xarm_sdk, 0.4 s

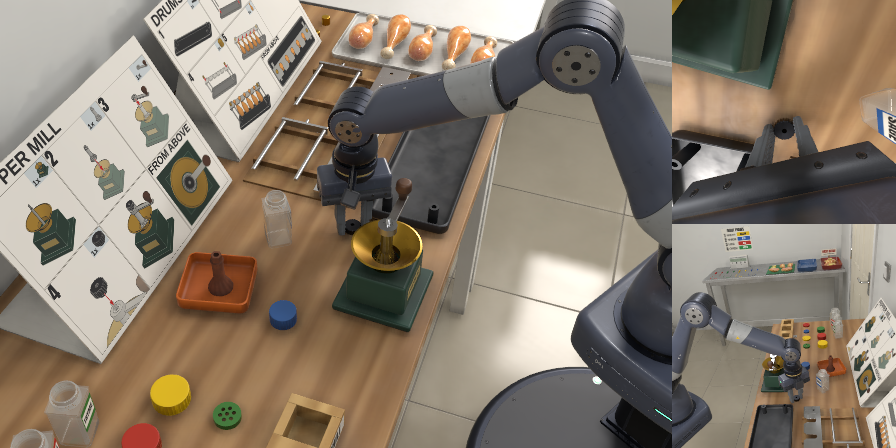R 330 -440 17, 0 -1 -100, 88 -48 0, 29. Camera 975 278 976, -46 -54 -70, -76 64 0
arm.set_servo_cartesian([330.2, -439.6, 16.8, 179.8, 0.4, 61.5])
arm.set_gripper_position(224)

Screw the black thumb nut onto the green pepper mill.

arm.set_servo_cartesian([330.7, -439.6, 25.2, 179.8, 0.2, 62.0])
arm.set_gripper_position(0)
